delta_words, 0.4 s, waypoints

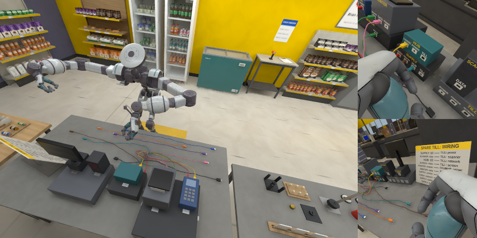R -1019 707 1064, 76 65 5, 6 0 -100, 10, tips 24 36 133, 26 80 135, 9 54 92. L -347 844 689, -62 68 -39, -65 -16 74, 10, tips 24 -37 133, 26 -80 135, 8 -54 93. Base. Camera 1013, 6 67 74, 100 -9 0

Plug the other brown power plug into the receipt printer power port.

R up 1 tipaway 0 close 1t500500500i500501500m500500500 L left 149 away 50 tipnear 3 cw 14 tipright 1 open 1i500500500m500500500 B500500500
